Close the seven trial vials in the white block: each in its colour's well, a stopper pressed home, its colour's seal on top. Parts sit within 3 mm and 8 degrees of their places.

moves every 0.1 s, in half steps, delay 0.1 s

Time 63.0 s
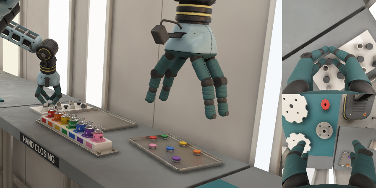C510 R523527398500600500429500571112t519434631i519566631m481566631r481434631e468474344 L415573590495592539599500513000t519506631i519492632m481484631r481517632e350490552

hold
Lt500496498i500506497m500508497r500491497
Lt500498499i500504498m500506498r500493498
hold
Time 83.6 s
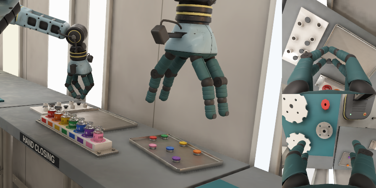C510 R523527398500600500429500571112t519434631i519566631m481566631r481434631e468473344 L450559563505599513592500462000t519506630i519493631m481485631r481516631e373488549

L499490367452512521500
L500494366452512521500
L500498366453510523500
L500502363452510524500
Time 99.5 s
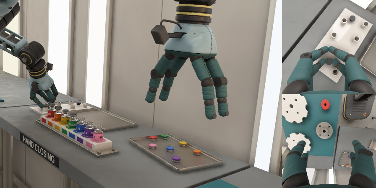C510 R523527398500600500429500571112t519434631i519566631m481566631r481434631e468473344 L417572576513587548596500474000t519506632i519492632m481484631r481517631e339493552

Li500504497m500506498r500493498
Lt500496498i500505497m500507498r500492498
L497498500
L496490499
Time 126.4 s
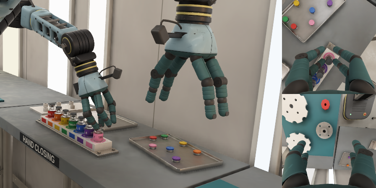C510 R523527398500600500429500571112t519434631i519566631m481566631r481434631e468474344 L481559476538592490474500403019t519518631i519482631m481482631r481517631e403489529

L498474499t500495500i500505500m500504500r500496500e498482499
L498484499500500503500
L501496498t500495500i500505500m500504500r500496500
L500500500t500495500i500505500m500504500r500496500
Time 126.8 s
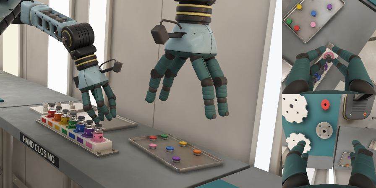C510 R523527398500600500429500571112t519434631i519566631m481566631r481434631e468474344 L481555476537592490474500403011t519513631i519486631m481485631r481515631e403487528

Lt500495500i500505500m500504500r500496500
L497504500t500495500i500505500m500504500r500496500
L497504500t500495500i500505500m500504500r500496500
L497510500t500496500i500505500m500504500r500496500
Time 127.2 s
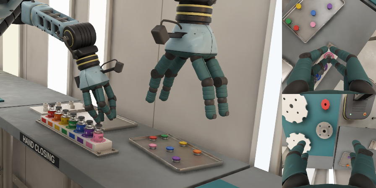C510 R523527398500600500429500571112t519434631i519566631m481566631r481434631e468474344 L482556476536593490474500403000t519508631i519491631m481490631r481510631e403488528

L497516500t500497500m500504500r500496500
L497522500m500504500r500496500
L497522500t500497499i500505498m500503499r500497499
L497524500t500496498i500507497m500505498r500495498
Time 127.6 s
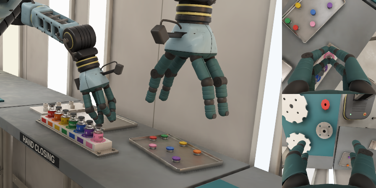C510 R523527398500600500429500571112t519434631i519566631m481566631r481434631e468474344 L482557476537593490474500403000t519506632i519493632m481491631r481508631e403488528

hold
Lt500496498r500495498
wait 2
L497504500500500500500
L496494502500500503500i500506497
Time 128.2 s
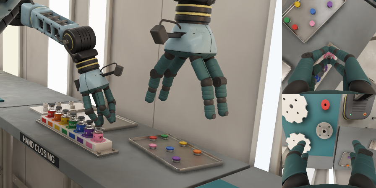C510 R523527398500600500429500571112t519434631i519566631m481566631r481434631e469474344 L482558476536593490474500403000t519506631i519493632m481491631r481509631e403489527

L486484515502500507500t500497498
L473478530503500512500i500505497
L463480543504500518500
L461492546506500519500
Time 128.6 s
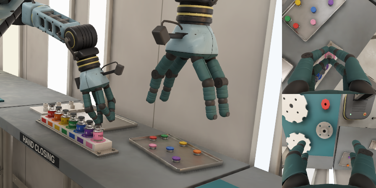C510 R524527398500600500429500571112t519434631i519566631m481566631r481434631e468474344 L480556479532594491474500403000t519506631i519493631m481493630r481507630e402487529

L469504535505500516500t500497499
L482512521
L490516510502500507500t500498499
L495518504500500503500i500504498
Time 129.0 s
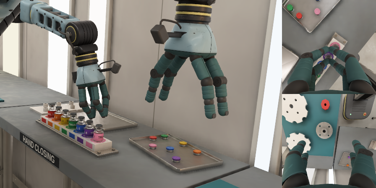C510 R523527398500600500429500571112t519434631i519566631m481566631r481434631e468474344 L475557484524597494474500403000t519506631i519493631m481493630r481507630e401487530

L494520501
L496522499
L497524500
Lm500503499
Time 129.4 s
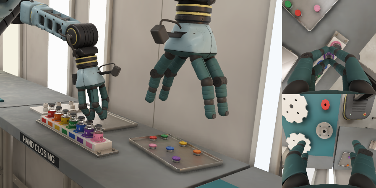C510 R523527398500600500429500571112t519434631i519566631m481566631r481434631e469474344 L475558484523597494474500403000t519506631i519493631m481494630r481506630e401488530

hold
hold
Lm500503500r500498500
Lt500498499
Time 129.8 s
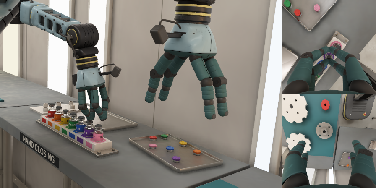C510 R523527397500600500429500571112t519434631i519566631m481566631r481434631e469474344 L475558484523597494474500403000t519506631i519493631m481493629r481506629e401488530

hold
hold
L497518500m500502500
L497506500
L495494504
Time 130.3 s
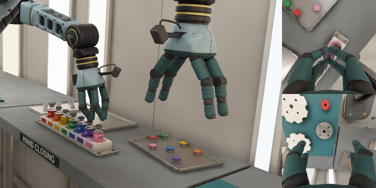C510 R523527398500600500429500571112t519434631i519566631m481566631r481434631e469474344 L475558484523597494474500403000t519506631i519493631m481493629r481506629e401488530

L484484518
L469478535t500498499
L458480546i500503498
L454492548m500503499
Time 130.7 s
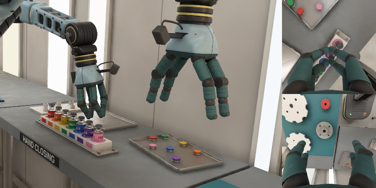C510 R523527398500600500429500571112t519434631i519566631m481566631r481434631e468474344 L472556488523597494474500403000t519506631i519493631m481493630r481507630e397486534

L464502538
L478510523
L490516510
L495520504
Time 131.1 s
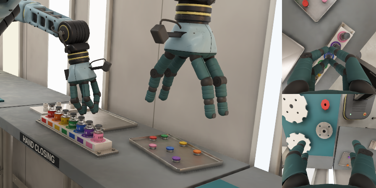C510 R523527398500600500429500571112t519434631i519566631m481566631r481434631e468474344 L468557493524597494474500403000t519506630i519493630m481493630r481507630e392486538

L496522502m500503499r500497499
L494522501
L494524501
hold
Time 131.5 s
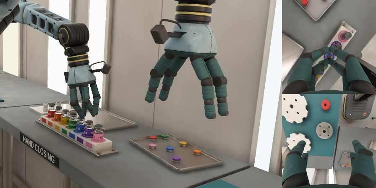C510 R523527397500600500429500571112t519434631i519566631m481566631r481434631e469474344 L468558493524597494474500403000t519506630i519493630m481493630r481506630e393487538

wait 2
L496520502
hold
L496514502
L496502502
L490490510
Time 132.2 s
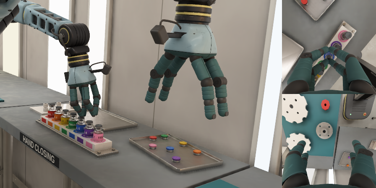C510 R523527397500600500429500571112t519434631i519566631m481566631r481434631e469474344 L468558493523597494474500403000t519506630i519493630m481493629r481506629e393487538

L477482525
L464480538
L455486547e453484530
L459496542
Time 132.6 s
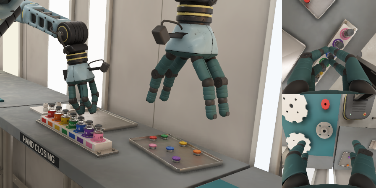C510 R523527398500600500429500571112t519434631i519566631m481566631r481434631e468474344 L464556497523597494474500403000t519506630i519493630m481493630r481506630e387485541

L471506529
L484512515
L492518507
L496520502
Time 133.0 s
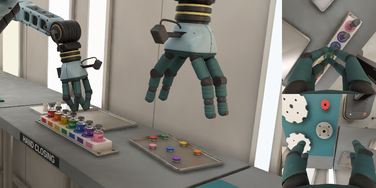C510 R523527398500600500429500571112t519434631i519566631m481566631r481434631e468474344 L460557502524597494474500403000t519506630i519493630m481493630r481506630e384485544

L497522500
L497524500
hold
hold
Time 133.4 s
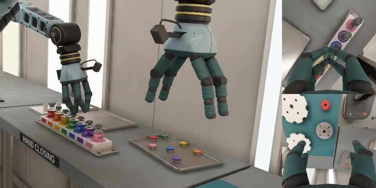C510 R523527397500600500429500571112t519434631i519566631m481566631r481434631e469473344 L460558502523597494474500403000t519506630i519493630m481493630r481506630e384486543

hold
L496508502
L495496504
L482486517
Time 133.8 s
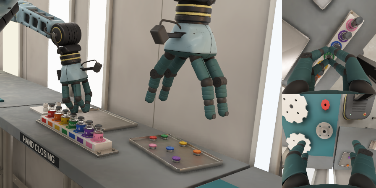C510 R523527397500600500429500571112t519434631i519566631m481566631r481434631e469474344 L460558502523597494474500403000t519506630i519493630m481493630r481506629e384486543

L469480532
L456482542
L454490545
L464502535
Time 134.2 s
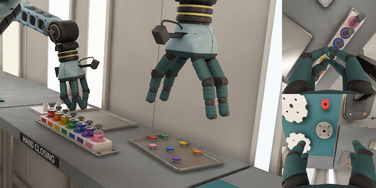C510 R523527398500600500429500571112t519434631i519566631m481566631r481434631e468474344 L456556507524597494474500403000t519506630i519493630m481493630r481506630e377484547

L478510523
L489516512
L495520504
L497522500
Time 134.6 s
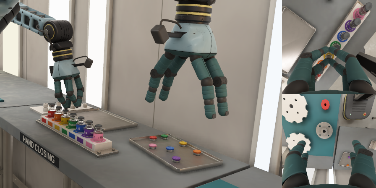C510 R523527398500600500429500571112t519434631i519566631m481566631r481434631e468474344 L453558511523597494474500403000t519506630i519493630m481493630r481506630e374485548

L496524499
L497524500
hold
hold
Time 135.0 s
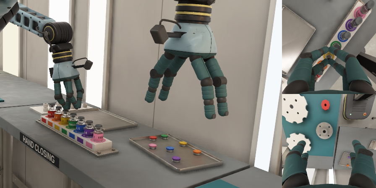C510 R523527397500600500429500571112t519434631i519566631m481566631r481434631e469474344 L453558510523597494474500403000t519506630i519493630m481493629r481505629e374486548

hold
L497508500
L495496504m500502500r500499500
L484486518
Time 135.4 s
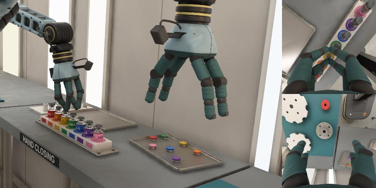C510 R523527398500600500429500571112t519434631i519566631m481566631r481434631e469474344 L452558510523597494474500403000t519506630i519493630m481493629r481506629e374486548

L469478535
L459480545
L455490547
L465502537
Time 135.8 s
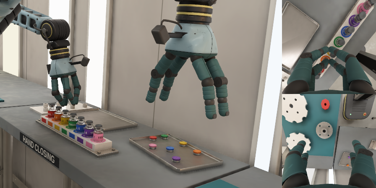C510 R523527398500600500429500571112t519434631i519566631m481566631r481434631e468474344 L448556516524597494474500403000t519506630i519493630m481493630r481507630e366485550

L479510525
L489516512
L495520504m500503499
L496522502r500497499e506504499
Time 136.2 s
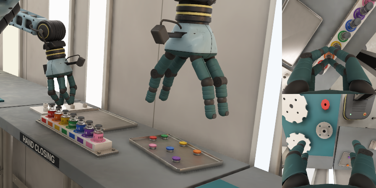C510 R523527398500600500429500571112t519434631i519566631m481566631r481434631e468474344 L445558520523597494474500403000t519506630i519493630m481493630r481507630e363486551

L497522500e506500499
L497524500e506502499
Le506506499
Lr500498500
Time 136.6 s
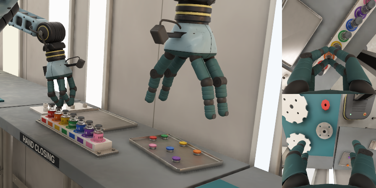C510 R523527397500600500429500571112t519434631i519566631m481566631r481434631e469474344 L445558519523597494474501403000t519506630i519493630m481493629r481506629e364485551

Li500504499
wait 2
L496508502m500502500
L494496505r500499500
L482486517
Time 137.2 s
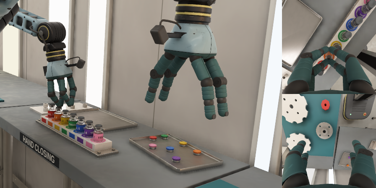C510 R523527397500600500429500571112t519434631i519566631m481566631r481434631e469474344 L445558519523597494474500403000t519506630i519493631m481493629r481506629e364485551

L471478533
L459480542
L457490545
L465502534
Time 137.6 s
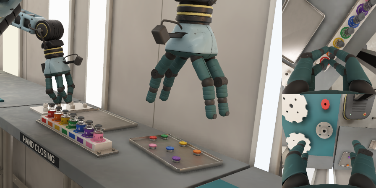C510 R523527398500600500429500571112t519434631i519566631m481566631r481434631e468474344 L441556524523597494474500403000t519506630i519493631m481493630r481507630e356485552

L478510523
L489516512r500497499
L495520506m500503499
L497522500
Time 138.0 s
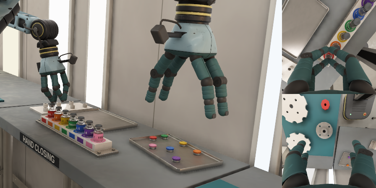C510 R523527398500600500429500571112t519434631i519566631m481566631r481434631e469474344 L438558528523597494474500403000t519506630i519493631m481493630r481507630e353486552

L497522500
L497524500
Lr500498500
Lm500502500
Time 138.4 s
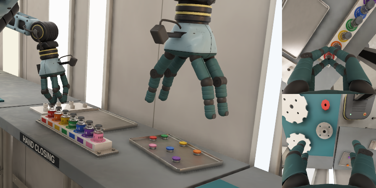C510 R523527397500600500429500571112t519434631i519566631m481566631r481434631e469474344 L438558528523597494474501403000t519506630i519493631m481494629r481506629e354487552

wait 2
L497520500
Lm500501500r500499500
Li500503498
R498492506500502500500t500512500i500488500m500488500r500512500 L497508500t500499499r500500501
R498480513499504502500 L497486500m500500501
R499478534496512502500t500511500i500489500m500489500r500511500 L492456507497500498500
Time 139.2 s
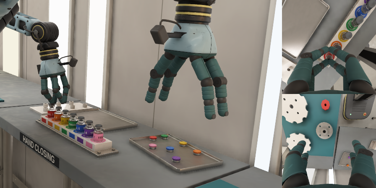C510 R523526398500600500430500571104t519440632i519561632m481561632r481439632e469474344 L438559528523597494474500403000t519506630i519493630m481494628r481506628e354487552

R500486564492524507500t500510499i500490499m500490499r500510499 L487418518
R499502589490536510500t500511500i500490500m500490500r500510500 L474394535t500500499i500501499m500499500r500501500
R498516603490542513500t500511500i500489500m500489500r500511500 L460394557t500508501i500493501m500493501r500508501e438468494
R499528612492546514500t500512500i500489500m500489500r500511500 L449406579498500499500t500516501i500484501m500485501r500516501
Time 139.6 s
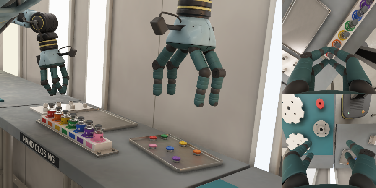C510 R523525408496600496440500580077t519454631i519548631m481548631r481452631e482483351 L436547532524597493474500403000t519507630i519493630m481492630r481507630e347483552

R500536614494548515500t500511500i500489500m500489500r500511500e591626610 L441420593t500517501i500482501m500484501r500517501
R501542616494548515500t500512500i500489500m500489500r500511500e573596614 L434434603498500499500r500512501
R500544614492548514500t500512500i500489500m500489500r500511500e558558610 L429446606t500505500i500494500m500494500
R501546613494546515500t500510500i500488500m500488500r500512500e547534605 L432456602t500501500m500498500r500502500
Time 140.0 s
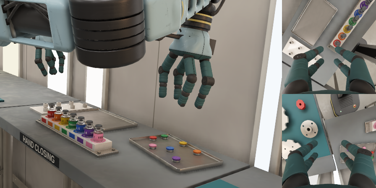C510 R524531425485599495462499593051t519468631i519535632m481535632r481464632e494501368 L427534546525597493474499403032t519524631i519476631m481477631r481523631e335482550

R501550610494546515500t500506500i500493500m500493500r500510500e537516595 L441468586500500500500
R503556604496546515500t500503500i500494500m500494500r500506500e527516585 L456480562500500500500
R504562598498548516500t500503499i500495499m500495499r500504499e520518580 L474490535r500499500
R506570592501548516500t500508498i500488497m500488497r500511497 L488494516t500499500i500501500m500501500
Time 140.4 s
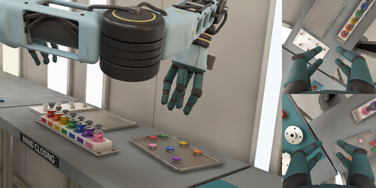C510 R524539443475597496487501599034t519476631i519526632m481526632r481475632e500504383 L418529559525596492474499403033t519525631i519475631m481476631r481525631e329483548

R506576586502548517500t500501500i500498500m500498500r500501500
R507584578502548517500t500498500
R506590569504548518500t500496501
R505594554505546516500r500498500
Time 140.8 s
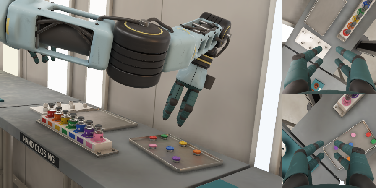C510 R525550457466594503513501599028t519478631i519522631m481522631r481478631e501509394 L418529561525596492474499403031t519524631i519476631m481476631r481524631e329483548

R504592538506542515500i500501500m500501500
R505580521506534512500
R504562508505524506500
R502540501503514502500
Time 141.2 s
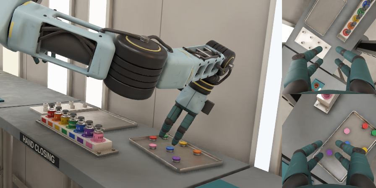C510 R526564464459590514534501594031t519477631i519523631m481523631r481476631e499515397 L418529561525597492474499403031t519524631i519476631m481476631r481524631e329483548

hold
hold
hold
hold
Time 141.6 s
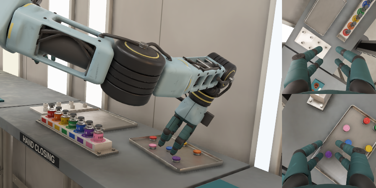C510 R526568464460590516538500592031t519477631i519524631m481524631r481476631e499516397 L418529561525597492474499403031t519524631i519476631m481476631r481524631e329483548

R498500499
hold
L500500497
hold
R497498498
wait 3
R500510497
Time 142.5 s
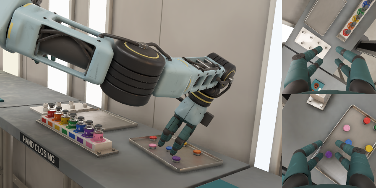C510 R526568464460590516538500592031t519477631i519524631m481524631r481476631e499516396 L418529561525597492474499403031t519524631i519476631m481476631r481524631e329483548

R500520493
R500528493
R499526494
R500520497 L500498497
